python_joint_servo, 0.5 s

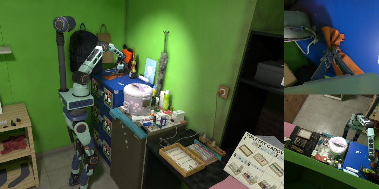R joints -25 45 2 73 30 52 10, 575 402 193, 2 48 -88, 0 -88 -48, 3. Torso joints 443. Base. Camera -536 -1661 920, 55 75 -38, 82 -56 8
arm.servo_j([-0.433, 0.779, 0.043, 1.276, 0.528, 0.903, 0.172])
arm.gripper.move(0.003)
torso.move(0.443)
base.move(0.000, 0.000, 0.000)

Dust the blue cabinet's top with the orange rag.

arm.servo_j([-0.424, 0.599, -0.055, 1.548, 0.374, 0.915, 0.169])
arm.gripper.move(0.002)
